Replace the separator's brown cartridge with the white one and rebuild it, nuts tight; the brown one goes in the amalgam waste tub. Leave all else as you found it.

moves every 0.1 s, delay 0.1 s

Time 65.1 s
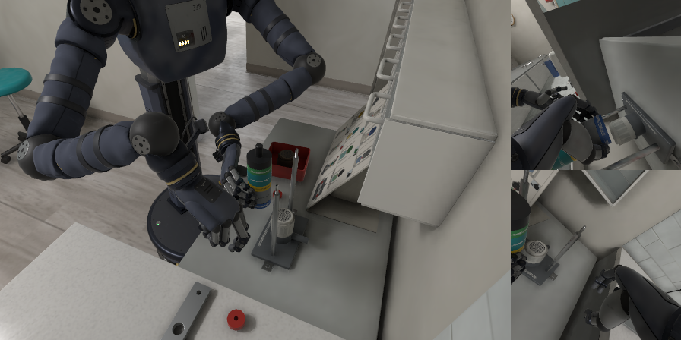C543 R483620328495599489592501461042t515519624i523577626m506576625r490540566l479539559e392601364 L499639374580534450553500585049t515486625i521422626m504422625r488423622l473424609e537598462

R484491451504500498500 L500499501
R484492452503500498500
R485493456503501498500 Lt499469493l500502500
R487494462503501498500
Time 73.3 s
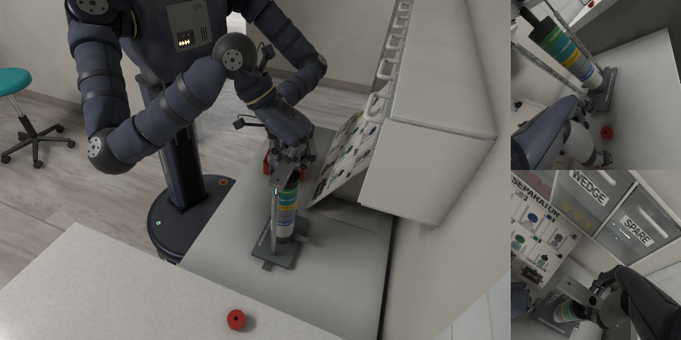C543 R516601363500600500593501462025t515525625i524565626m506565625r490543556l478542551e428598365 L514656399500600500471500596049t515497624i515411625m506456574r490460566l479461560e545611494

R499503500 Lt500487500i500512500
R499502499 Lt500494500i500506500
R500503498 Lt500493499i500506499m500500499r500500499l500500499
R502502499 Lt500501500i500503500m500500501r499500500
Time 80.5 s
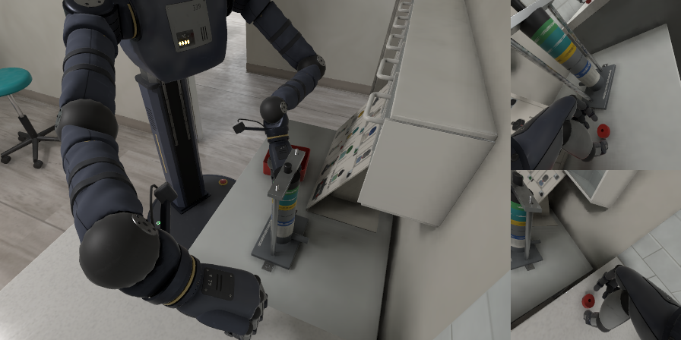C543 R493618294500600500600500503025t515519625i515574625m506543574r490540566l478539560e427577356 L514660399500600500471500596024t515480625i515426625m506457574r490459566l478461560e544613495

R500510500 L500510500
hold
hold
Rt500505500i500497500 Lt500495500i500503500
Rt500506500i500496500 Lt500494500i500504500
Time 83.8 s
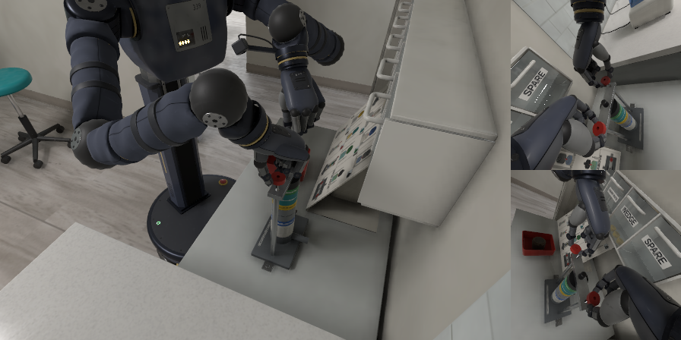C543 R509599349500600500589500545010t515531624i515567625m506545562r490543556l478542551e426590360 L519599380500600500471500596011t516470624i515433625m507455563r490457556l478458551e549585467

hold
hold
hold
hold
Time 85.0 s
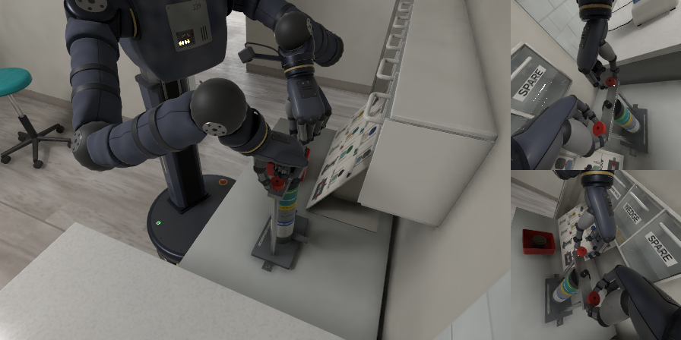C543 R509602349500600500589500545010t515531624i515567625m506545562r490543556l478542551e425592361 L521602377500600500471500596011t516470624i515433625m507455563r490457556l478458551e549586467

hold
R500501500 L500502500
R500503500 L500503500
R500503500 L500503501
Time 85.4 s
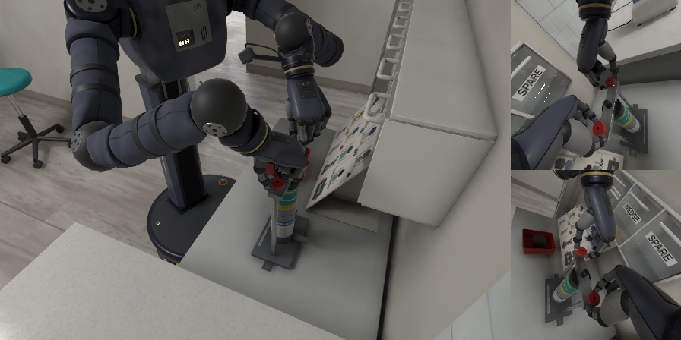C543 R509603349500600500589500545010t515531624i515567625m506545562r490543556l478542551e425592361 L521603377500600500471500596011t516470624i515433625m507455563r490457556l478458551e548586467

R500503500t501510497i501490497 L500503501t500490497i501510497
Rt500503499i500497499 Lt500497499i500503499
Rt500499500i500501500 L500500500t500501500i500499500
Rt499498500i500502500 Lt500502500i500498500
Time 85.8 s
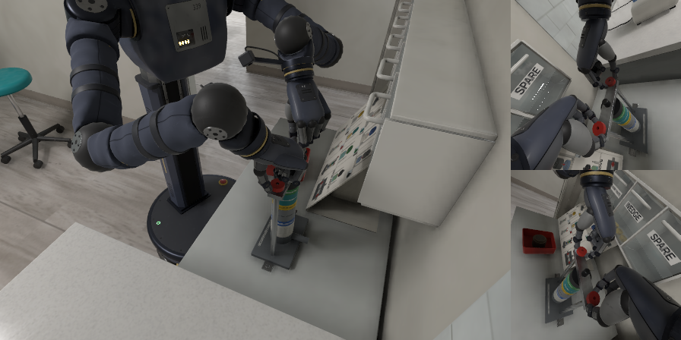C543 R509604349500600501589500545011t516531624i515567625m506545562r490543556l478542551e425592361 L521604378500600500471500596011t516470624i515433625m507455563r490457556l478458551e548587467

Rt500497500i501503500 Lt500504500i500497500
Rt500496500i500504500 Lt500504500i500496500
Rt500491500i500507500m500499505r500498504l501498502 Lt500508500i500494500m500501505r500500503l500501502
Ri500504500m500499506r500499503l500499502 Lt500507500i500497500m500502507r500501504l501502505
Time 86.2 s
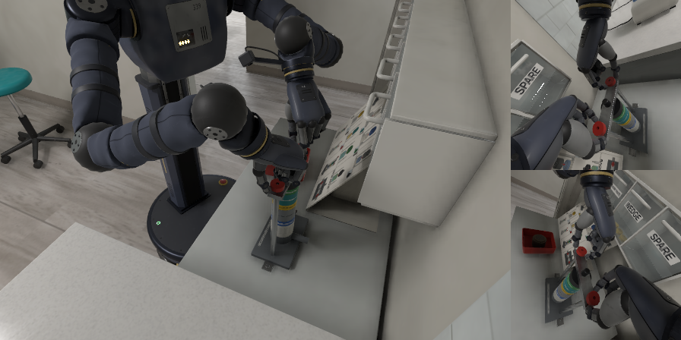C543 R509604349500600500589500545017t515527624i516571625m506545562r490543556l478542551e425592361 L521604377500600500471500596018t515475624i515428625m507456563r490457556l478458551e548587467

Ri500502500m500500506r500498507l501498505 Lm500502508r500502507l500501504
Rm500500506r500499504l500499503 Lm500500506r500501504
Rm500500506 Lm500499504r500499503l500500502
Rr500500502l500499503 L500500499m500499503r500500502
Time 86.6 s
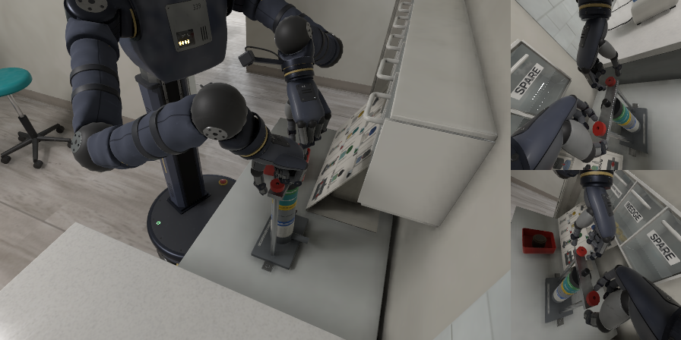C543 R509604349500600500589500545025t515520624i516575625m506544571r490540562l479540556e425592361 L521604377500600500471500596024t515481624i515426625m507457572r490459562l478460556e548587467

Rr500501503 L498500501
R500500501r500500502 L487500510r500500502l501500502
R500500499r500500502l500500502 L477500519r500500502
R493500487 L481500520i500501500
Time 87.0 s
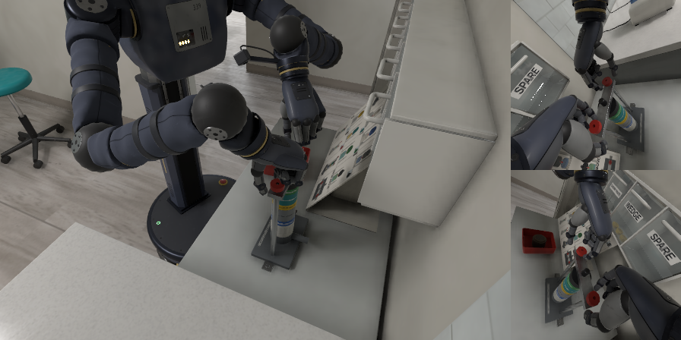C543 R509604349500600500589500545025t515520624i516575625m506544574r490541565l478539558e425592361 L518604380500600499471501596026t515481624i515422625m507457574r490459565l478460558e548588468

R485499476 L493500517i501506500r500501501l500501501
R484499479r500500501 L507500512i500504500
R486500490i500494500 L516500507i500501500
R487500504i500494500 L523501502
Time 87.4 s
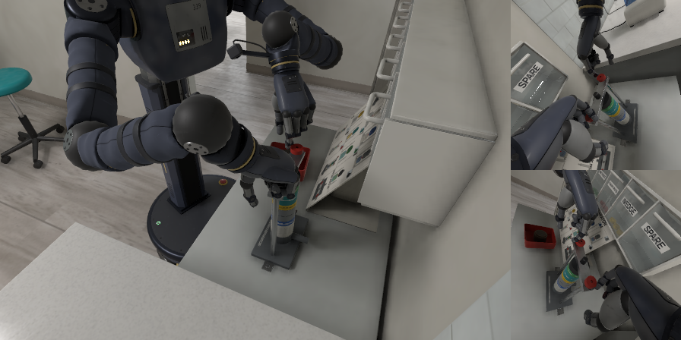C543 R504604341500600501589500545026t515520624i515577625m506544574r490540566l478539560e423591360 L516604386500600499471501596023t515481624i516429625m507457574r490460566l478461559e549590471

R490500515i500498500 L526501496i498494501
R496501522 L520501491i498489501
R502502524 L508502487i498486502
R508502518i500508501 L493501487i499488501
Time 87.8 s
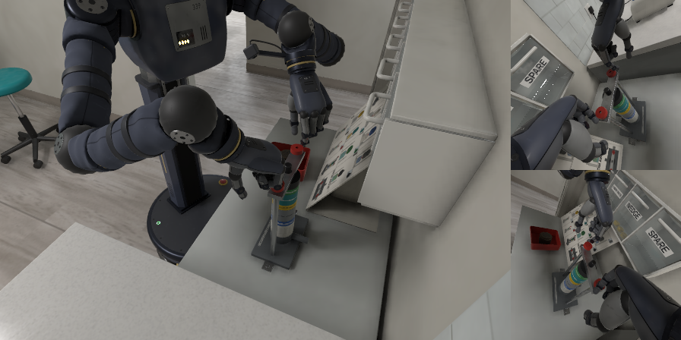C543 R500603347500600500589500545021t515520624i516566624m506544574r490540566l478539560e417593360 L524604385500600500471500596022t515481624i515430625m507457574r490460566l478461559e552589474

R512502508i500510501 L482501490i499491501
R513501494i499510501 L476501496e493498488
R511500483i499508500 L476500502i502503500
R506500477i498504500 L483500508i503510500
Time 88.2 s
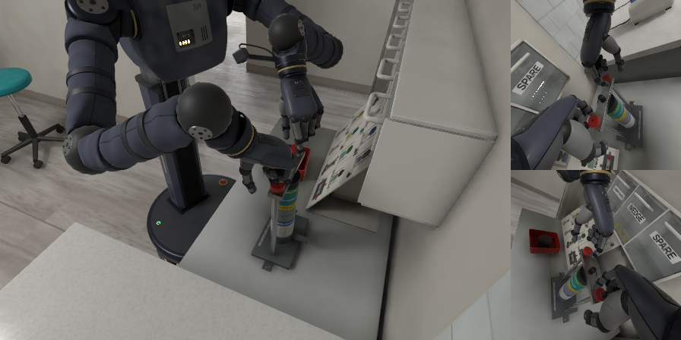C543 R505604349500600501589500546027t515520624i517579626m506544574r490540566l478539560e420594361 L517604382500600499470501595031t515481624i512412625m507457574r490460566l478461559e549588469

R500500477i498496500 L493501512i502513500
R493500483i498492500 L506501511i501514500
R489500492499500500500i499491500 L516500509i500510499
R489500505i500494499 L524500503
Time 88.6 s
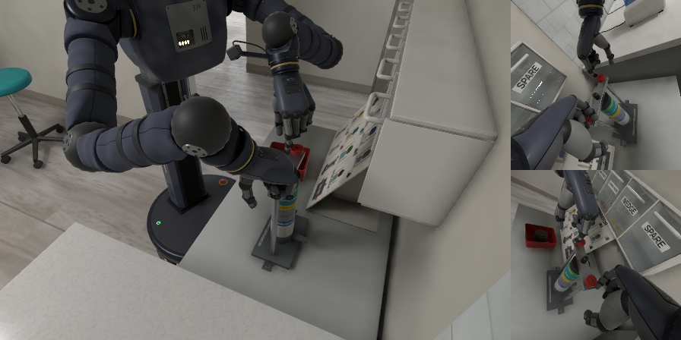C543 R504604341500600501589500545027t515519624i514579626m506544574r490540566l478539560e423591360 L515604386500600499471501596024t515481624i517427626m507457574r490460566l478461559e550589471

R491500515i501497500 L527501497
R496501522 L520501491i498493501
R502502525 L508501488i498490502
R508502519i500508501 L493501488i498488502
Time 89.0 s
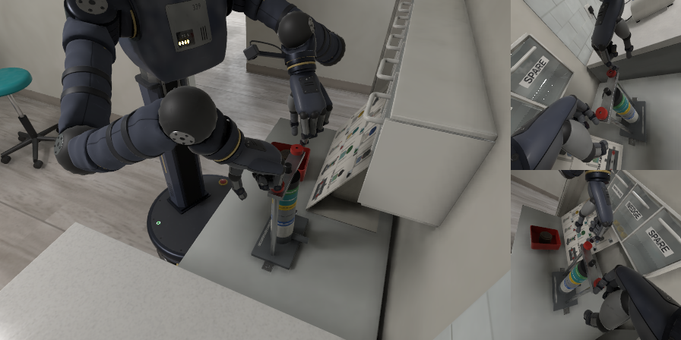C543 R500604347500600500589500545021t515520624i515567624m506544574r490540566l478539560e417593360 L524604385500600500471500596020t515481624i516435624m507457574r490460566l478461559e552588474

R512502508i500510501 L482501490i499489501
R513501494i499509501 L475501495i500492501
R509500482i500505500 L472501500
R503499477i499501500 L478500507i503509500
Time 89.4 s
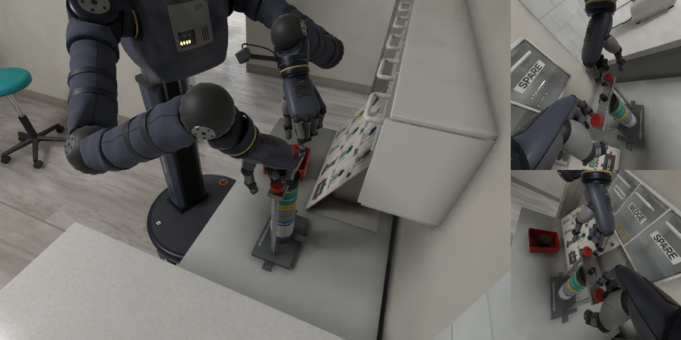C543 R505604349499600500589500546027t515520624i516580626m506544574r490540566l478539560e421594361 L518604382500600499470501595031t515481624i512413625m507457574r490460566l478461559e549588469

R498499478i499495500 L490500513i503513500
R493500485i499490500 L506501513i501512499
R490500493i500489500 L517500508i500504500
R488500504i501492499 L523500501i499501500
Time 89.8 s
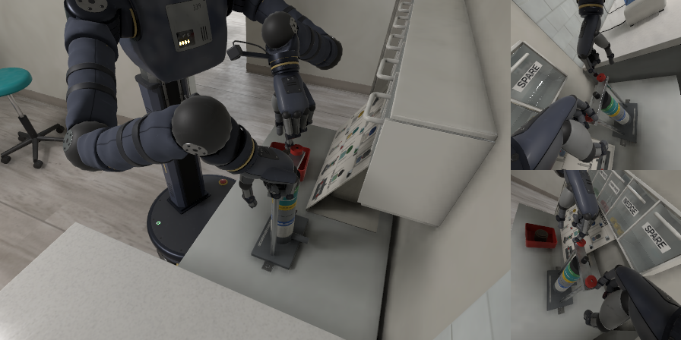C543 R504604341500600500589500545027t515519624i514578626m506544574r490540566l478539560e423591360 L516604386500600499471501596023t515481624i516428625m507457574r490460566l478461559e549590471

R490500514i501494499 L526501496i498496501
R496502522 L520501491i498490501
R502502524 L509502486i498487502
R507502517i500506501 L499501480i498488501
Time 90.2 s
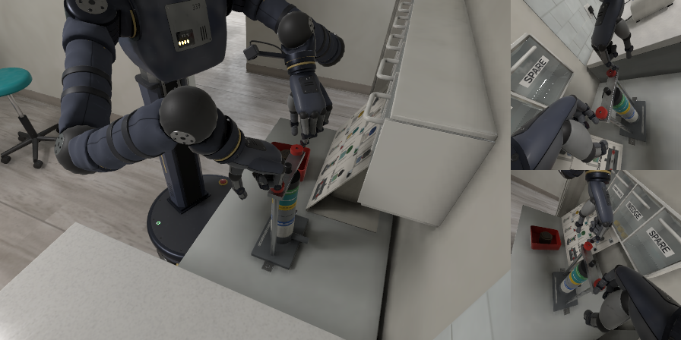C543 R500604347500600500589500545020t515520624i516566624m506544574r490540566l478539560e418594360 L524604385500600500471500596022t515481624i515431625m507457574r490460566l478461559e552589474

R512502508i499508502 L494500477i499491501
R518501502i499507501 L495500485i500499500
R522500499i499507501 Li501503500
R517499498i499507501 Li501505499
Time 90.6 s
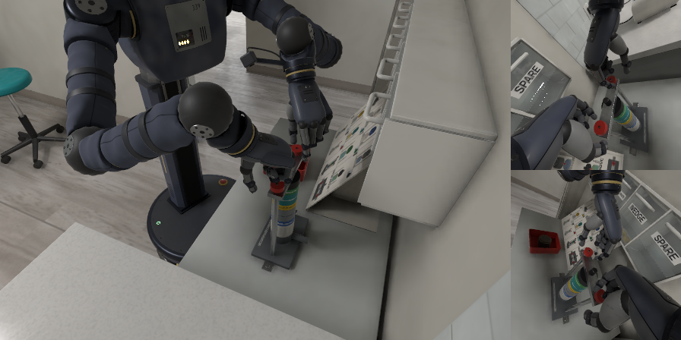C543 R506604351500600500589500546024t515520624i516573625m506544574r490540566l478539560e421594361 L522604378500600500471500596027t515481624i514421626m507457574r490460566l478461559e549588468

R507500499i500502500
Ri500499500
Ri500497499
hold
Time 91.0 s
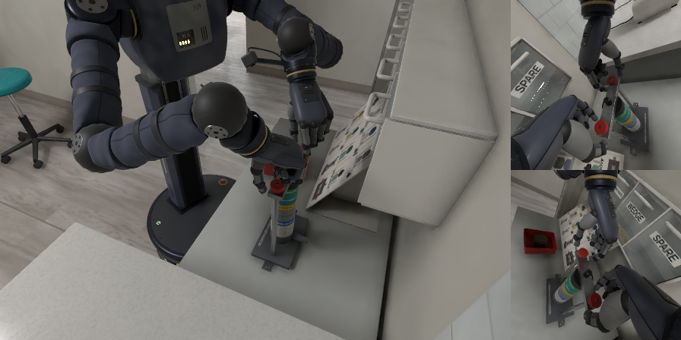C543 R509604350500600500589500546026t515520624i515576626m506544574r490540566l478539560e425593361 L523604378500600500471500596025t515481624i515426625m507457574r490460566l478461559e549588468

Ri500499500
R497500491 L493500505e501499501
R490500475 L477500514e500502501
R486500472 L474500518
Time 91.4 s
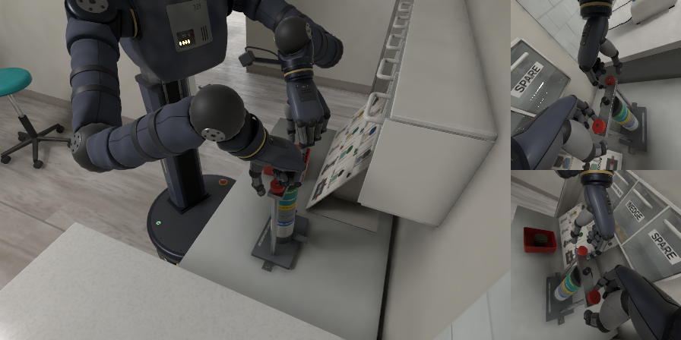C543 R508604347500600500589500546025t515520624i515576626m506544574r490540566l478539560e424593361 L520604379500600499470501596026t515481624i515424625m507457574r490460566l478461559e549588468

R485500483 L482501517i501507500
R486499498i500496499 L498501515i501510500
R488499511 L512500512i500504500
R493500519i500499500 L521500506i500500501
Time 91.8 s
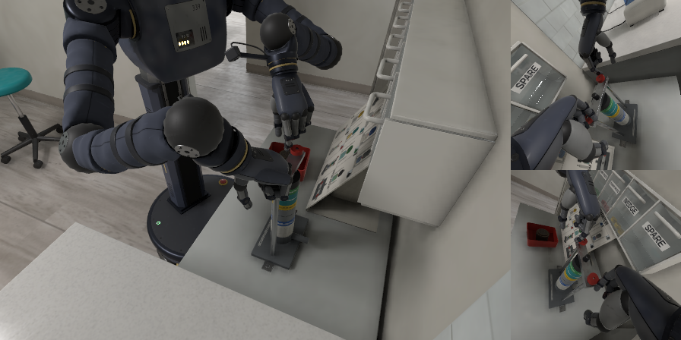C543 R502604341500600500589500545024t515519624i514574625m506544574r490540566l478539560e421592359 L515605386500600499471501596024t515481624i516427625m507457574r490460566l478461559e549589470

R498502526i501502501 L526500499i499497500
R505502524i501506501 L524501493i498492501
R512502514i500508501 L516502489i498487501
R514502500 L502503486i498486501
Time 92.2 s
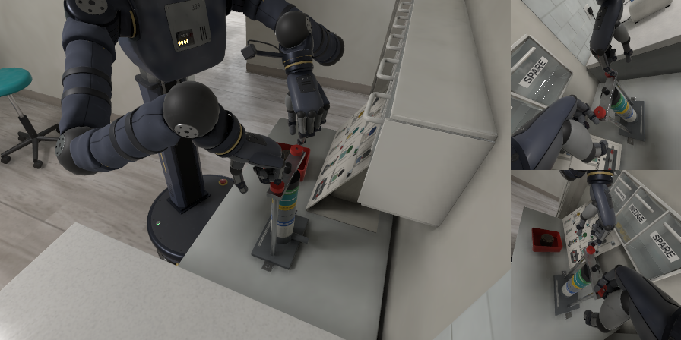C543 R501604351500600500589500545024t515520624i515574625m506544574r490540566l478539560e417595361 L523604386500600499471501596021t515481624i516433624m507457574r490460566l478461559e552589474

R511502486i500501500 L486501487i499489500
R506500480i500499500 L477499494i500499500
R502500477i499495500 L475499500
R495500479i499490499 L479500505i503511500
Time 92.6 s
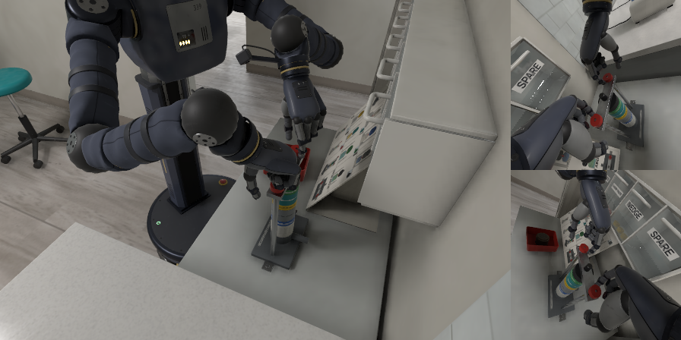C543 R506605346500600501589500546029t515520624i516582626m506544574r490540566l478539560e423593360 L519605382500600500470500595031t515481624i513413625m507457574r490460566l478461559e549589470

R488500486i499489499 L486500511i503515500
R486499499 L498499514i502515500
R488499512 L512499512i500506500
R493500519i501501500 L521500506i499499500
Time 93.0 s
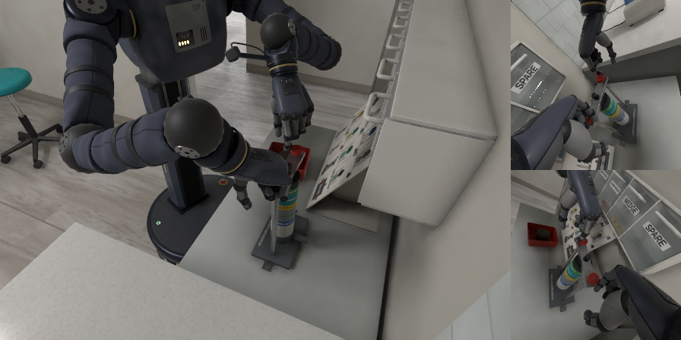C543 R502605342500600500589500545023t515519624i514572625m506544574r490540566l478539560e421592359 L515605386500600500471501596023t515481624i516429625m507457574r490460566l478461559e549590470

R498501524i501504501 L524500499
R505501522i500508501 L523501493i498491501
R512502514i500509501 L515502489i498487502
R513502500 L502502487i498486502e497495492
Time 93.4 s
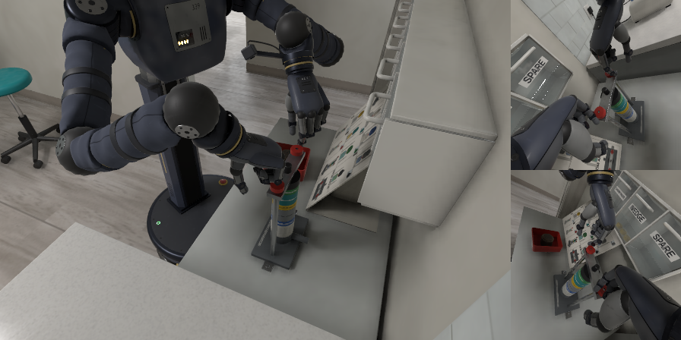C543 R501604351500600500589500545024t515520624i515573625m506544574r490540566l478539560e417595361 L523604386500600500471501596021t515481624i516433624m507457574r490460566l478461559e551590474

R511501486i500502500 L486501487i499489500e494496488
R507500480i499499500 L477500493i500499500
R502500477i498495500 L475500500i502504500
R495500479i499491500 L479500506i503511500
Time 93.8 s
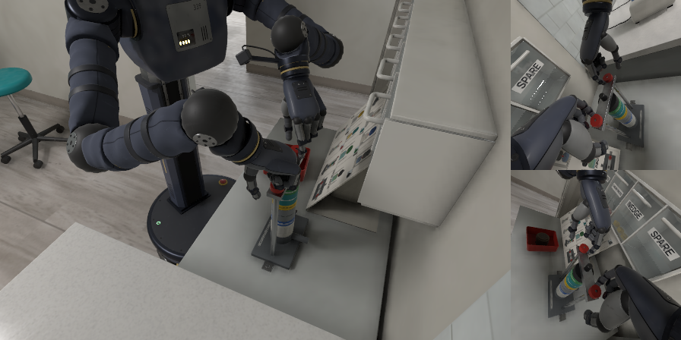C543 R506605346500600500589500546029t515520624i515582626m506544574r490540566l478539560e423593360 L519605382500600500470501595031t515481624i513414625m507457574r490460566l478461559e549588470

R488500486i500490500 L486500511i503515499
R487499499 L498500514i501514499
R488499512i501493499 L512499512i500506499
R492500519i501498499 L520500506i499499500
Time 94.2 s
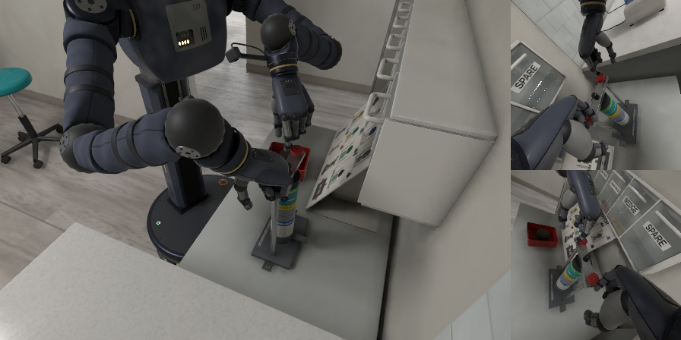C543 R502605341500600500589500545024t515519624i514573625m506544574r490540566l478539560e421592360 L515605386500600500471500596023t515481624i516429625m507457574r490460566l478461559e549590470

R498501525i501503500 L524500499i499495501
R505502523i501507501 L523501494i498491502
R512502514i500509501 L516502489i498487502
R516502504i500504500 L505503482i498486502
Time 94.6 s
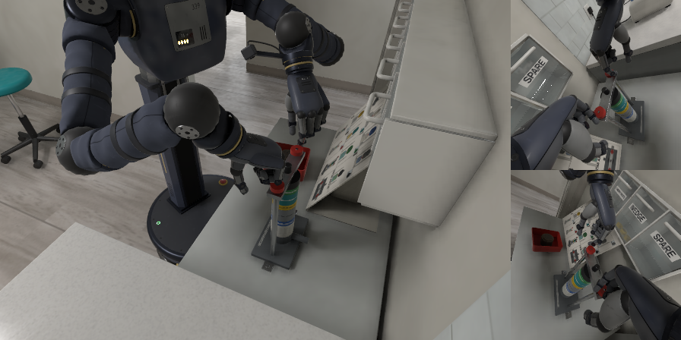C543 R501605351500600500589500545024t515520624i516573625m506544574r490540566l478539560e417595361 L523604386500600499471501596021t515481624i516433625m507457574r490460566l478461559e552589474

R520501497i499501500 L495501477
R516500497 L492499481i500501500
R508500500i499500501
R503500501
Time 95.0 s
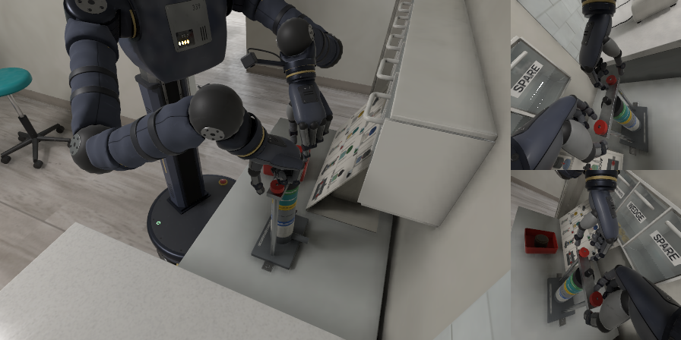C543 R508605350500600500589500546025t515520624i515574625m506544574r490540566l478539560e424594361 L522605378500600500471500596026t515481624i514423626m507457574r490460566l478461559e549588469

hold
Li500501500
R496501490
R490500475
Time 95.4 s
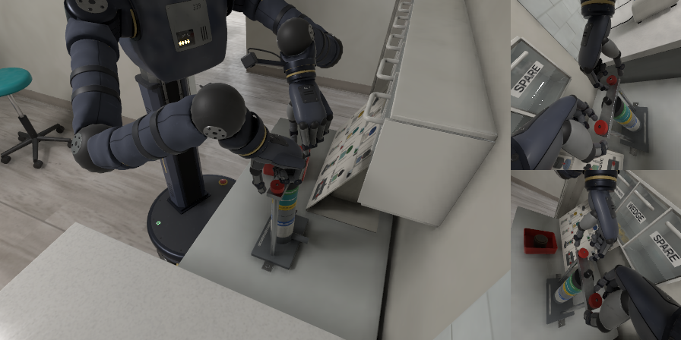C543 R509605350500600500589500546025t515520624i515574626m506544574r490540566l478539560e424594361 L523605378500600500471500596025t515481624i515425626m507457574r490460566l478461559e549588468

R487500471
R486500481
R485500496i501494499
R487499510
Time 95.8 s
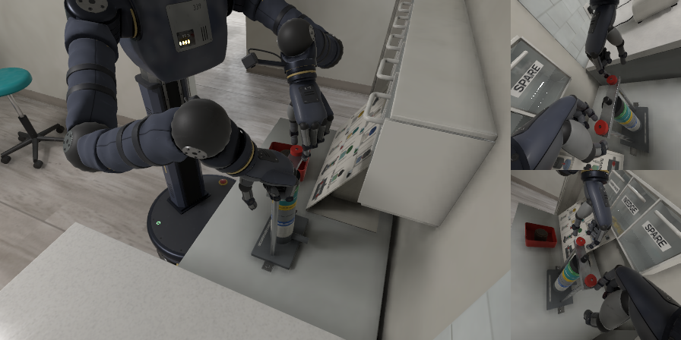C543 R504605341500600500589500545027t515520624i514580626m506544574r490540566l478539560e422591360 L523605378500600500471500596025t515481624i515425626m507457574r490460566l478461559e549588468

R490499520i503491499
R494499527i503492499
R502501528 L499499502
R510501517i501505501
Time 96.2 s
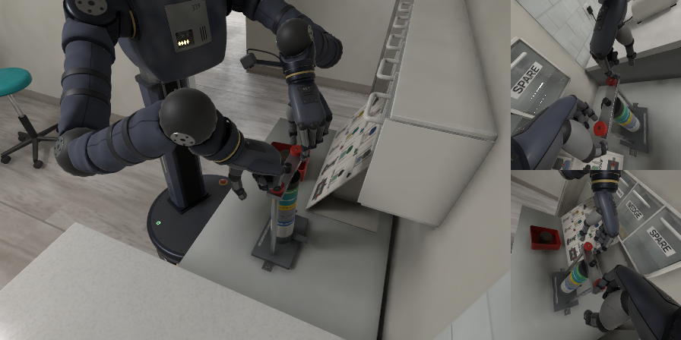C543 R500604348500600500589500545021t515519624i516567624m506544574r490540566l478539560e417594360 L522605378500600500471500596025t515481624i515425626m507457574r490460566l478461559e549588468

R517501506i500504501
R522501499i499504501
R518500496500496500500t500502500i499500500 L498499499500496500500t500499500i501503500
R510500497500488500500t500508499i499494499m500500499r500500498l501500499 L497499499500488500500t500492499i501509499m500500499r500500499l501500499
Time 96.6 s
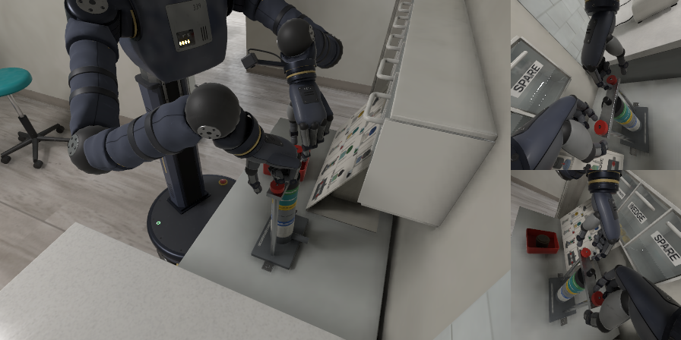C543 R508605350500600500589500546024t515520624i516573625m506544574r490540566l478539560e423594361 L523605378500600500470500595025t515481624i515425626m507457574r490460566l478461559e549588468

R504500498500482500500t501516497i501486497m500500497r500500497l501500497 L497499499500482500500t500498500i500503500m499500500r501500500l501500500
R501500498500481500500t501520495i502482495 L498499499500481500500t500491499i500509498m500500499r500500499l501499499
R501500499500483499500t499495501i499505501m500500502r500500501l500500501 L498500499500474500500t500501500i500498500m500500501r500500501l500500501e494487485
R501499499500487499500t499493502i499507502m500500502l500500502 L499500499501460500500e494469477
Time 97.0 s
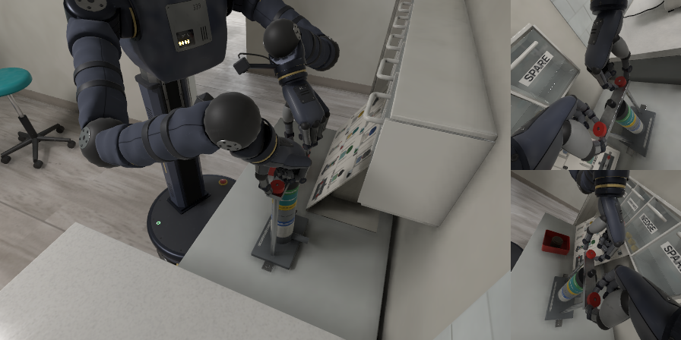C543 R509605350499600500574500567011t516528623i516565624m506544571r490540563l479539557e430590361 L521605377500600500445500583015t515475624i515433625m506457573r490460565l479461559e546588464

R500499500500492500500t498492502i499508502m500500502 L500500500500463500500t500504501i500495501e494467478
Rt499496501i499503501m500500501 L500499500500481499500i500498501
R500500500500499500500t500499500
Rt500501500i500499500
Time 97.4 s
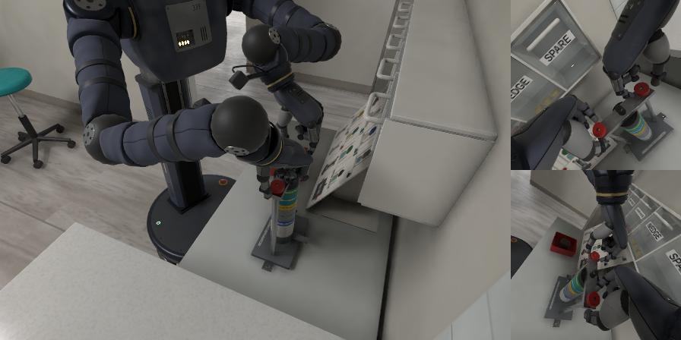C543 R509605349500600500566500575022t515521625i515573626m506543574r490540566l479539559e432588361 L521605377501600500416500554021t515478624i516428626m506457574r490460566l479461560e544577457

Rt500508500i500493500 Lt500494500i500506500
Li500507500e502496501
Rt500507499i500493499 Lt500494500i500507500
Rt500506499i501493499 L500500500t500495500i500507500
